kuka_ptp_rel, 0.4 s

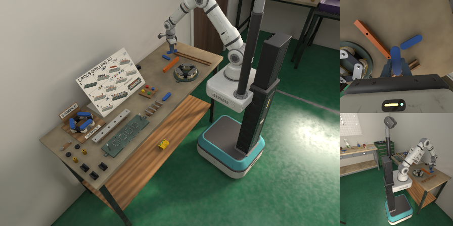R joints -6 38 99 0 43 -59, 618 57 98, 1 0 -100, 91 -42 1, 25. Torso joints 540. Base. Camera -546 1135 1136, 51 -43 -75, -71 -70 -8

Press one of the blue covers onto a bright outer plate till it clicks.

PTP_REL {A1 -2.06, A2 -8.47, A3 17.09, A4 0.26, A5 -8.44, A6 16.84}
GRIP(16.2)
